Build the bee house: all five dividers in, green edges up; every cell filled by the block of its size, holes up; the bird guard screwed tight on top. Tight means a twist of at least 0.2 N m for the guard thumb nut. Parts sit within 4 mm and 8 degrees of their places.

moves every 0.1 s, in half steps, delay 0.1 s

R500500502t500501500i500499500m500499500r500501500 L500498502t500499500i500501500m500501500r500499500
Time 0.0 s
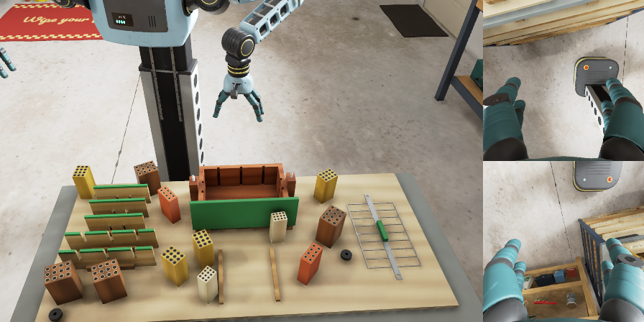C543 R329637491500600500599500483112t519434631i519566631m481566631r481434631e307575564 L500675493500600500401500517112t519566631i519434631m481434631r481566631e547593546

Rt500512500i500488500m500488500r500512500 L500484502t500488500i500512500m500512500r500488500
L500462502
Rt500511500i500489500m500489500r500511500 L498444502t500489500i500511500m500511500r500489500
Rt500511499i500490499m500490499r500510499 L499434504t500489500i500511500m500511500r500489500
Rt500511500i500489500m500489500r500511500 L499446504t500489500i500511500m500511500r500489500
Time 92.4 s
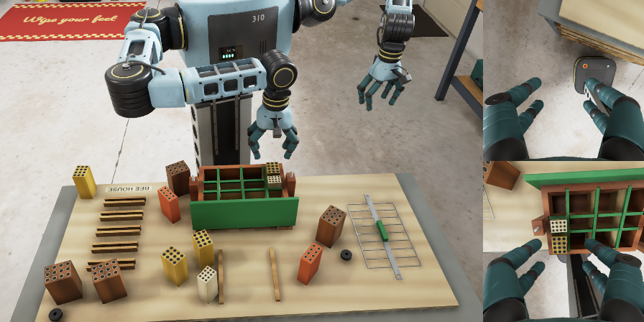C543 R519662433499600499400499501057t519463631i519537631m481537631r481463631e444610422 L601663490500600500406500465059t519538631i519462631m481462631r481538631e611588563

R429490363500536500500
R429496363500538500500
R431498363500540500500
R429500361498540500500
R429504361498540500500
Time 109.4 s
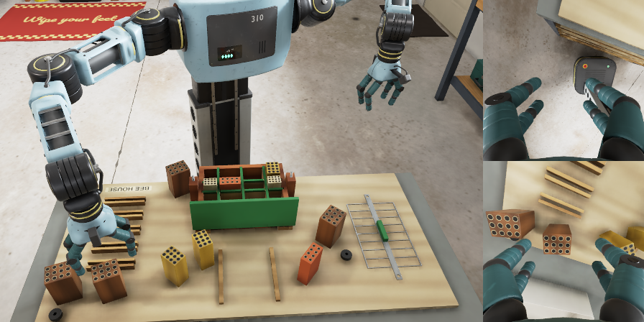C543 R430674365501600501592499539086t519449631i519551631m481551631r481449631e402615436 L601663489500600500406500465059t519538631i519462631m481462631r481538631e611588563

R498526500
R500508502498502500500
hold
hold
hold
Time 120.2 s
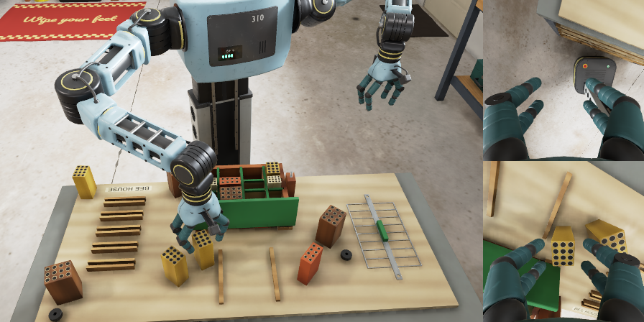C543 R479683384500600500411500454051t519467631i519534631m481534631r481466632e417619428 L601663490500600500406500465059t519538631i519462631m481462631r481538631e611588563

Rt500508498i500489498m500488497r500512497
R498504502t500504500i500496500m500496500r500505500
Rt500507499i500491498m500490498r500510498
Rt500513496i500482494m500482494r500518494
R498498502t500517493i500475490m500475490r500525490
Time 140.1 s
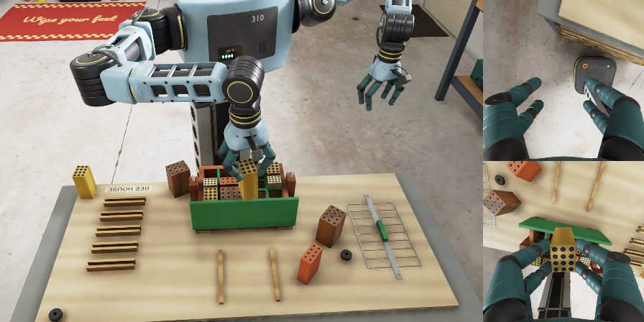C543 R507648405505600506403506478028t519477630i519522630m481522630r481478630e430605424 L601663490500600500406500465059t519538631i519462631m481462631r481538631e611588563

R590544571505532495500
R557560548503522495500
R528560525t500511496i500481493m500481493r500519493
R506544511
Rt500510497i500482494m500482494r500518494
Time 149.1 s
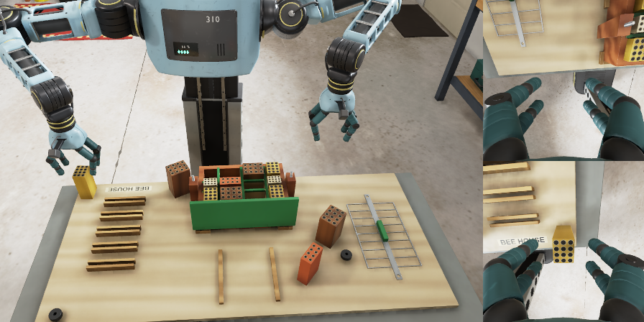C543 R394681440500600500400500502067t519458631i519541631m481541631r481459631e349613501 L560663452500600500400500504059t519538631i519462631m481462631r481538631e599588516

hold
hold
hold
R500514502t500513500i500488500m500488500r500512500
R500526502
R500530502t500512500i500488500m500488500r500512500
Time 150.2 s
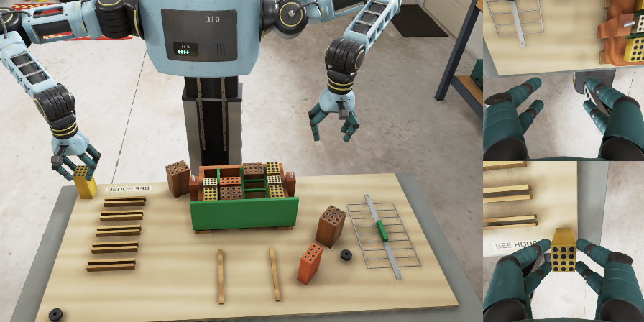C543 R395686440500600500400500502032t519476630i519524631m481524630r481476631e349614500 L560663452500600500400500504059t519538631i519462631m481462631r481538631e599588516

R500498502t500519493i500472488m500472488r500528488
R500494502t500516494i500475490m500475490r500525490
R500478502t500512495i500479492m500479492r500520492
R500456502t500510497i500482494m500482494r500518494
R504426501t500509497i500483494m500483494r500516494
R513400502502498500500i500484495r500516495
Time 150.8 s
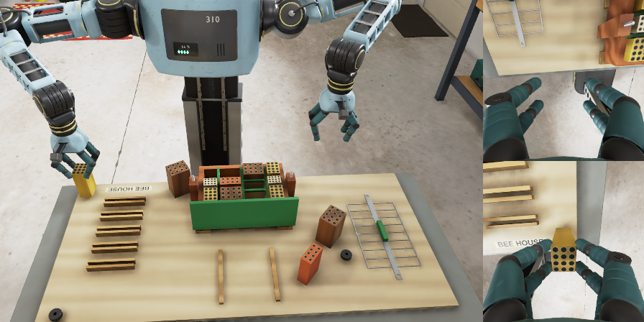C543 R395684440500600500400500502028t519478630i519523630m481523630r481478630e349614500 L560663452500600500400500504059t519538631i519462631m481462631r481538631e599588516

R533380499502498498500m500484495
R557374499504498497500e510472457 Le500498500
R587388499503498495500e523466430
R614410497505496497500
R636440497505496495500
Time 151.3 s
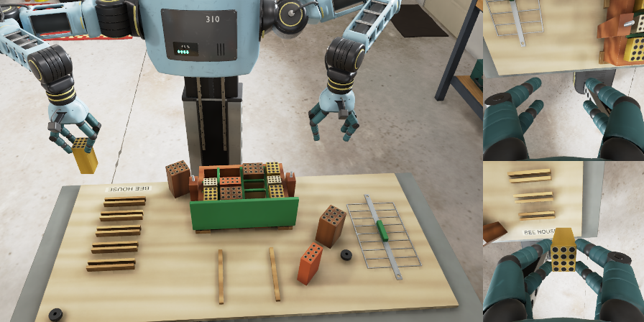C543 R401661440502600500400502501028t519478630i519523630m481523630r481478631e350609495 L560663453500600500400500504059t519538631i519462631m481462631r481538631e599588515

R648464496
R655484497503498495500
R655494499505498495500
R655498499505498493500e599486394
R656500497503498493500e607484405
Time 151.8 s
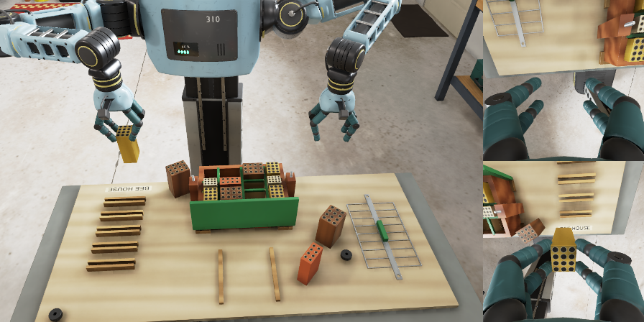C543 R431651438504600503400504499028t519478630i519523630m481523630r481478631e364604470 L561663452500600500400500504059t519538631i519462631m481462631r481538631e599588515

R656502497503496493500
R655506497
R645516499501498494500
R631528500501498494500
R592540502
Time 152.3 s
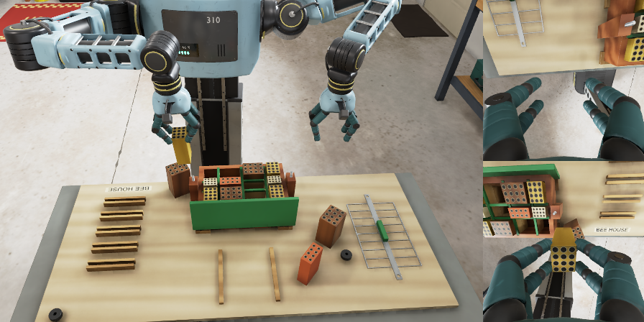C543 R467652437506600507400506497028t519478630i519523630m481523630r481478631e389602452 L561663452500600500400500504059t519538631i519462631m481462631r481538631e599588516

R554546503
R521536502
R507520503
hold
hold
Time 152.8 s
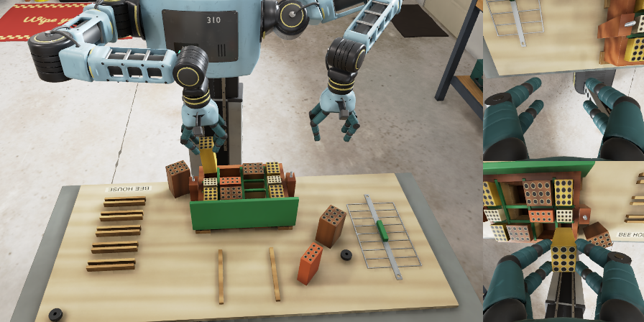C543 R480659436508599507400508496028t519478630i519523630m481523630r481478631e400606448 L561663453500600500400500504059t519538631i519462631m481462631r481538631e599588516

R498500502
hold
hold
hold
R495500503
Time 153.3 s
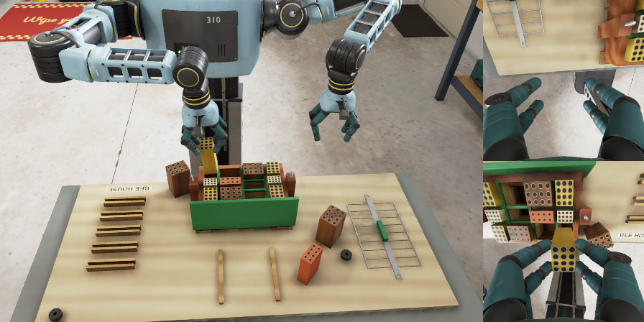C543 R480660436509599507400509496028t519478630i519523630m481523630r481478631e400606448 L561663452500600500400500504059t519538631i519462631m481462631r481538631e599588516

hold
hold
hold
R498508502
R498518502
R498524502
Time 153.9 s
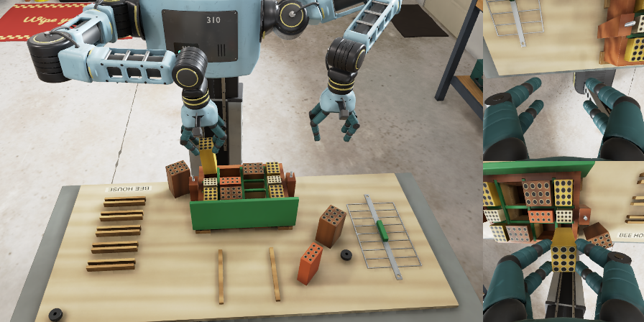C543 R480660436509599507400509496028t519478630i519523630m481523630r481478631e400606448 L561663453500600500400500504059t519538631i519462631m481462631r481538631e599588516

R498524500
R498520500
R496514503
R496508501498498500500
R496504501496498503500
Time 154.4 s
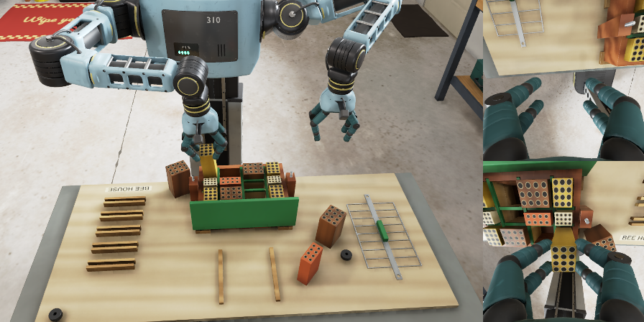C543 R480665436509599507400509496028t519478630i519523630m481523630r481478631e400608448 L561663452500600500400500504059t519538631i519462631m481462631r481538631e599588516

R500506502493500507500
R504508507490500510500
R508512511490500510500
R509520513492500510500
R506540509m500483494
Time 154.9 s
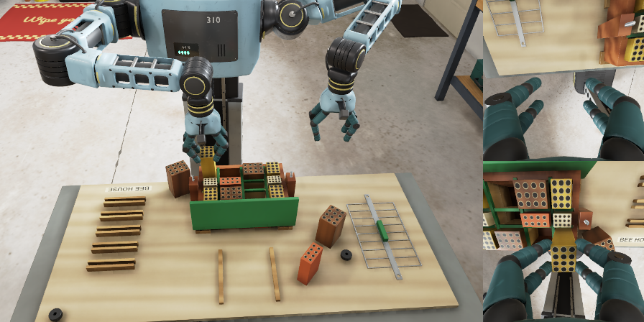C543 R480667437503600502400504495028t519478630i519523630m481523630r481478631e403607447 L561663453500600500400500504059t519538631i519462631m481462631r481538631e599588516

R501558506496500503500
R498564502
R498558502
R498544502
R499530504
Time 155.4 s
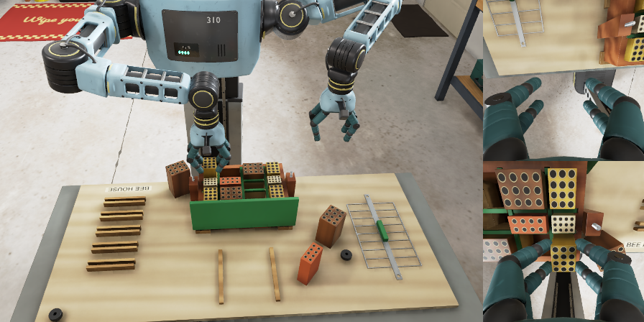C543 R481678437500600500400500495028t519478630i519523630m481523630r481478631e405612446 L561663452500600500400500504059t519538631i519462631m481462631r481538631e599588516

hold
R498506502
hold
hold
hold
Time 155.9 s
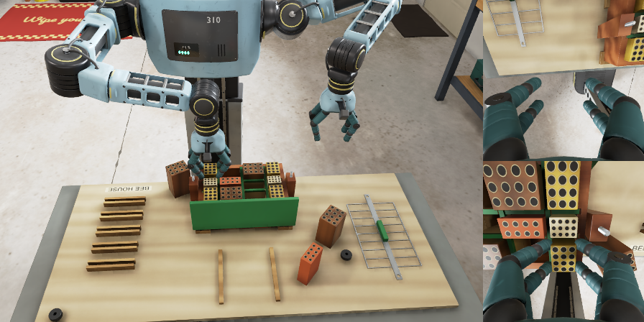C543 R481682438501600500400501495028t519478630i519523630m481523630r481478631e406614446 L561663453500600500400500504059t519538631i519462631m481462631r481538631e599588516

hold
hold
R498498502
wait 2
R498496502t500505499i500491498m500491498r500509498
R498490502t500501500i500501500m500501500r500501500
R498468502t500498500i500502500m500502500r500498500
R495444503500498500500t500496500i500504500m500504500r500496500
R479420506500490500500t500489500i500510500m500510500r500488500
R458412513500478500500t500477501i500522500m500522500r500477500
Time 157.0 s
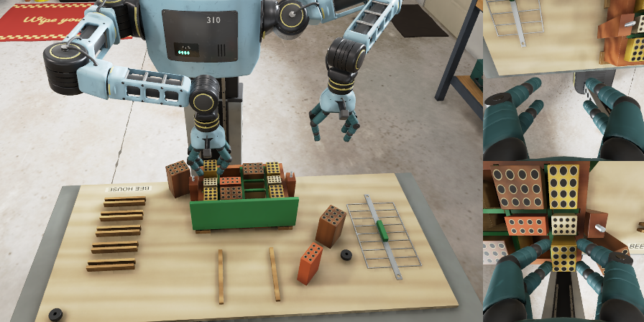C543 R481678438501600500400501495034t519476630i519526631m481525631r481476631e405612446 L561663452500600500400500504059t519538631i519462631m481462631r481538631e599588516

R418434519500460502500t500476501i500524500m500524500r500475500
R389472527500444502500r500482500
R389526527500440502500e403504536
R411564522500446502500
R448580515502464502500
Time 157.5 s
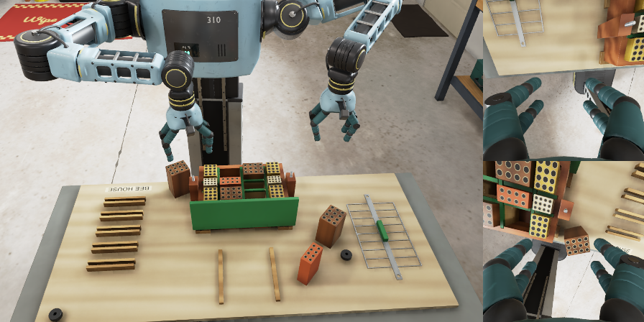C543 R465667441501600499406501466084t519450631i519550631m481550631r481450631e389607452 L561663453500600500400500504059t519538631i519462631m481462631r481538631e599588516

R477572507502480502500
R493548504
hold
hold
hold
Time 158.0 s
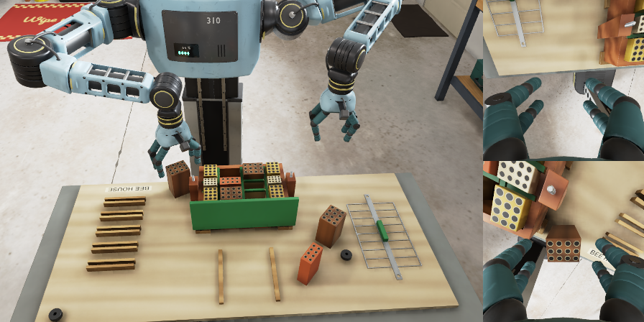C543 R459680443500600501413500451086t519449631i519551631m481551631r481449631e384612454 L561663452500600500400500504059t519538631i519462631m481462631r481538631e599588516

hold
R498514502t500505500i500493500m500493500r500505500
R500528502t500511500i500487500m500487500r500511500
R500532502t500511500i500487500r500511500
R498524502t500511500i500488500m500488500r500511500
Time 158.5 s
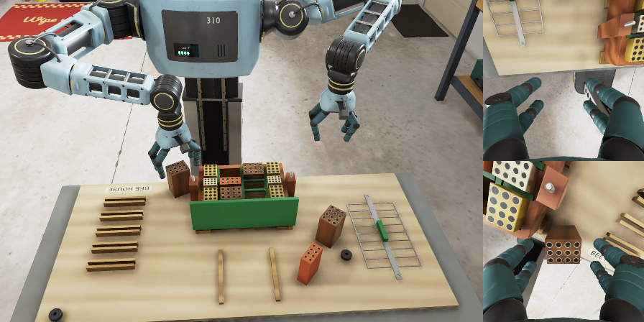C543 R459683443500600500413500451076t519454631i519546631m481546631r481453631e384613454 L561663453500600500400500504059t519538631i519462631m481462631r481538631e599588516

Rt500510500i500495500m500495500r500511500
Rt500505500i500495500m500495500r500505500
Rt500504500i500496500m500496500r500505500
R498498502t500503499i500494499m500494499r500504499
Rt500509498i500487498m500487498r500513498
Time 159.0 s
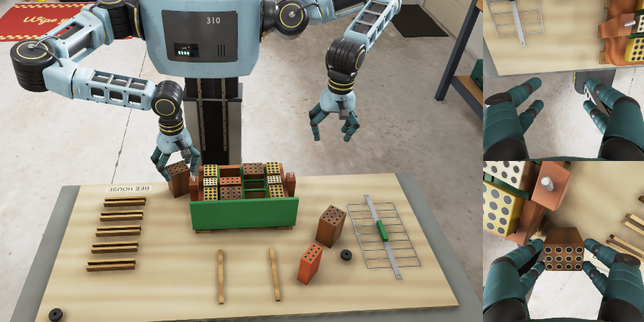C543 R459686443500600500413500451051t519467631i519534631m481534631r481466631e385614453 L561663453500600500400500504059t519538631i519462631m481462631r481538631e599588516

R498492502t500514497i500479496m500479496r500520496
R498478502t500512497i500481496m500481496r500518496
R498460502t500509498i500485497m500485497r500514497
R498434502t500507499i500489498m500489498r500510498
R498408500t500505500i500491499m500492499r500507499
R498384502500502500500t500504500i500493499m500494499r500506499
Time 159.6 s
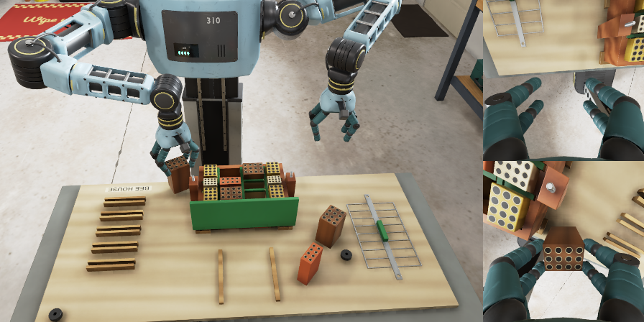C543 R459680443500600500413500451049t519468630i519533631m481533631r481467631e384612454 L561663452500600500400500504059t519538631i519462631m481462631r481538631e599588516

R506372501500504500500i500494499
R538386498500518498500i500493499
R578412494497532495500t500506499i500492499m500492499r500508499
R615448491496546493500i500491499e597466464
R633476489494552491500e618472466
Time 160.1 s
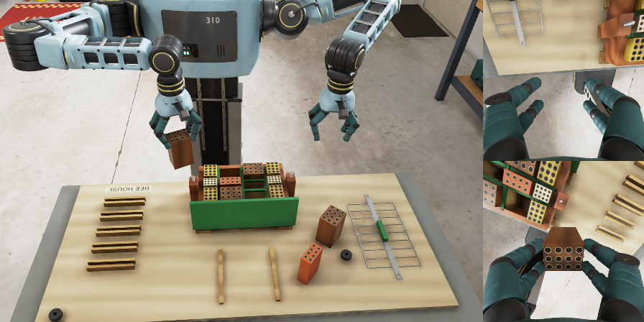C543 R464656442502600499409501459050t519467631i519533631m481533631r481467631e388602453 L560663453500600500400500504059t519538631i519462631m481462631r481538631e599588516

R631498492494552491500
R617514493494544493500i500492499
R583528495494532493500
R547538499495518495500
R518530500497510496500
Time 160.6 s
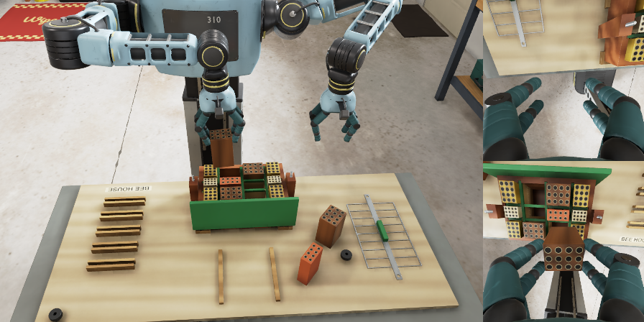C543 R490655440504600495400504492049t519468631i519533631m481533631r481467631e411598447 L561663453500600500400500504059t519538631i519462631m481462631r481538631e599588516

R504518501t500505499m500493499r500507499
hold
hold
R498498502t500505500
R498500502i500491499m500492499r500508499
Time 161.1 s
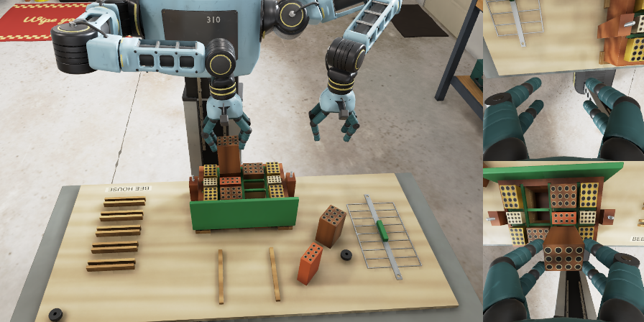C543 R493660439506600494400505496050t519467631i519533631m481533631r481467631e414600446 L561663452500600500400500504059t519538631i519462631m481462631r481538631e599588516

R498508502498498498500
R499518504498496498500
R499524504i500492499
R499524504500498500500
R498518502i500493499m500493499r500507499
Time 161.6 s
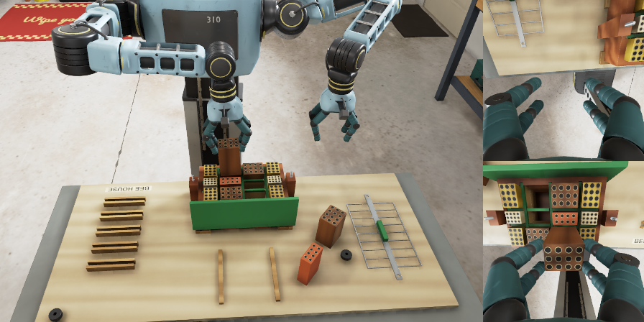C543 R493662439506600493400506494050t519467631i519533631m481533631r481467631e414601446 L561663453500600500400500504059t519538631i519462631m481462631r481538631e599588516

R498514502
R497508505502500502500r500506499
R495506505t500504499m500494499
R496504503505500505500
R502508498507500507500
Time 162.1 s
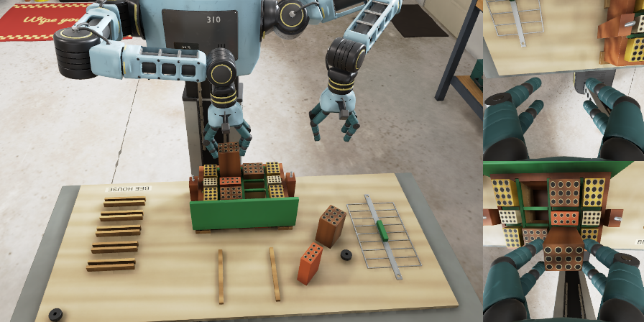C543 R493665440506600494400505494050t519467631i519533631m481533631r481467631e414603446 L561663453500600500400500504059t519538631i519462631m481462631r481538631e599588516

R505514495508500509500t500505499i500492499m500492499r500507499
R507520493507500507500t500506499i500491499m500491499r500509499
R503532495505500505500
R502542498
R498546502r500508499
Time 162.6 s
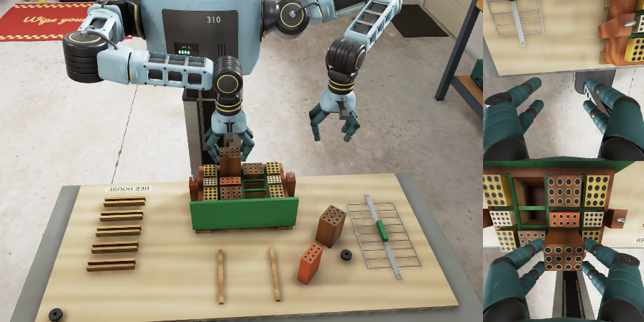C543 R494669439500600499400500494049t519467631i519533631m481533631r481467631e418605446 L561663452500600500400500504059t519538631i519462631m481462631r481538631e599588516

R498542502
R498532502
R498522502
R498512502t500505500i500492499m500492499r500507499
hold
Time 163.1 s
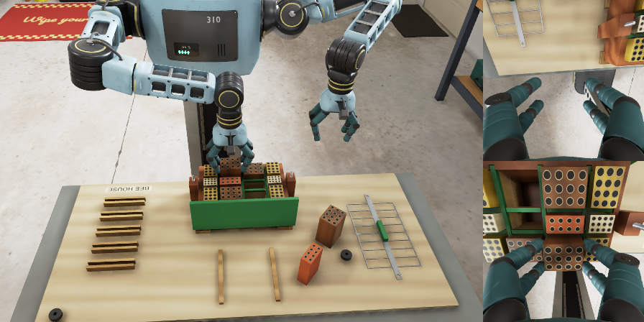C543 R494678438500600500400500494049t519467631i519533631m481533631r481467631e419609446 L561663453500600500400500504059t519538631i519462631m481462631r481538631e599588516

hold
Rm500493499
Rt500504499r500506499
Ri500493499m500494499
L500498498498496502500
Rm500493499 L503500483497486505500e509524494
Rt500505500i500491499m500492499r500508499 L505502464496474511500e515548485
Rt500506500m500491499 L507506443495460517500e522572477
